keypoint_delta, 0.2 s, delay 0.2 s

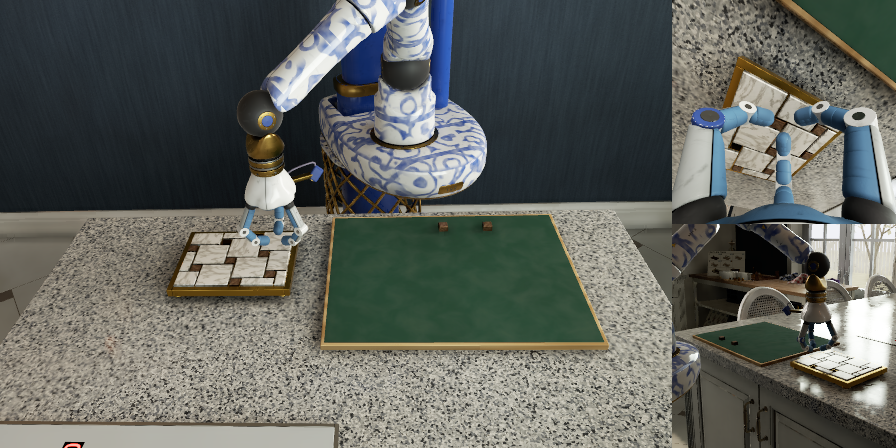R -143 642 893, 0 100 -1, -6 -1 -100, 26, tips 0 -21 132, 18 10 133, -18 10 133. Base. Camera 694, -3 56 82, 100 5 0

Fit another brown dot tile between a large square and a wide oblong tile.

R592497519499500494502500503t500500500i500500500m500500500 B500500500
